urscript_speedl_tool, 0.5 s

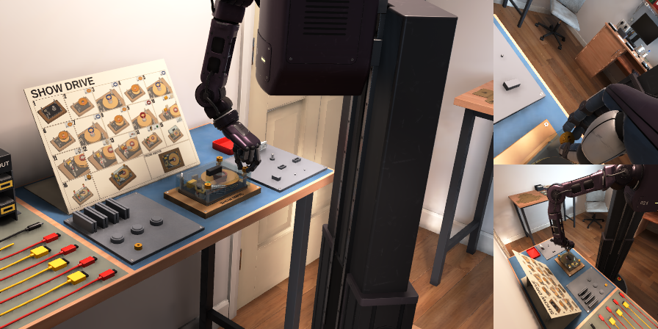R 36 679 1478, 1 100 0, 91 -1 -41, 10, tips 12 25 105, 20 47 105, 6 47 105, -8 34 52, -18 33 47. Base. Camera 754, 2 41 91, 100 -6 0

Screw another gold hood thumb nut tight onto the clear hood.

speedl(in_tool([-0.003, -0.001, 0.000, 0.01, -0.01, 2.23]), a=5)
rq_move(255)
set_thumb([0.001, 0.002, 0.000])
set_index([0.000, -0.002, 0.000])
set_middle([0.000, 0.000, 0.000])
set_ring([0.000, 0.000, -0.005])
set_little([0.000, 0.002, -0.004])
set_base([0.000, 0.000, 0.000])
